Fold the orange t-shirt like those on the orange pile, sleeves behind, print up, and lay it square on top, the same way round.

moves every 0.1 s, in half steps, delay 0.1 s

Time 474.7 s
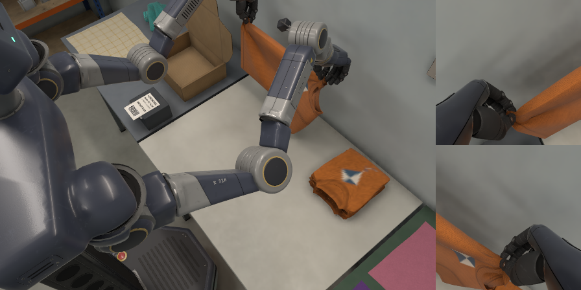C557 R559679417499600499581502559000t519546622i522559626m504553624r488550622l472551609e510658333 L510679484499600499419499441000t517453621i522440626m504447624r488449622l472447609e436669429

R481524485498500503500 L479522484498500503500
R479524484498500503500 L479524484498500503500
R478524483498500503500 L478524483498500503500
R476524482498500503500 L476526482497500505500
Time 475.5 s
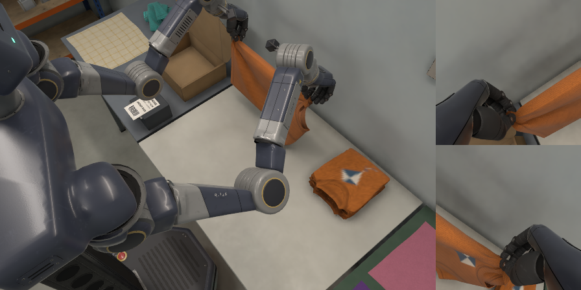C557 R550691410494600496581508559000t519546622i522559626m504553624r488550622l472551609e508668326 L500691477494600496419492441000t517453621i522440626m504447624r488449622l472447609e430680425

R473530480496500502500 L473530480498500503500
R471530479495500504500 L470532480498500503500
R471532479497500505500 L470532480497500505500
R471534479497500505500 L471532479495500504500
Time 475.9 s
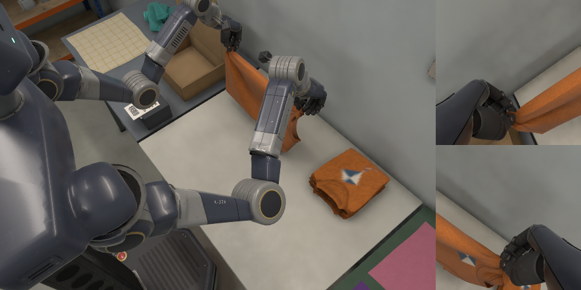C557 R544698405491599493580511558000t519546622i522559626m504553624r488550622l472551609e506674322 L494698473491599494420489442000t517453621i522440626m504447624r488449622l472447609e426687421

R469534477497500505500 L469532477495500504500
R469534477497500505500 L469534477497500505500
R468534476497500505500 L469534477497500505500
R468534476497500505500 L468536476497500505500
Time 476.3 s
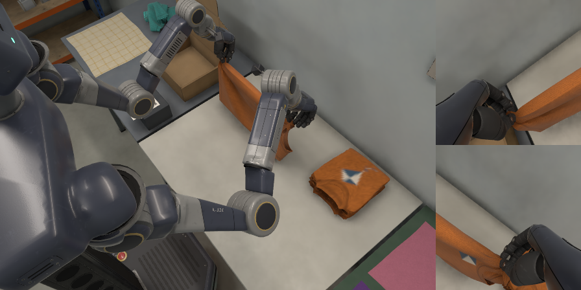C557 R537706401487599491580516558000t519546622i522559626m504553624r488550622l472551609e502681318 L488706468487599491420484442000t517453621i522440626m504447624r488449622l472447609e421692417

R469534477497500505500 L468536476497500505500
R469534477 L468534476497500505500
R468534476496500502500e483520479 L469534477497500505500
R468536476495500504500e484518480 L469536477497500505500
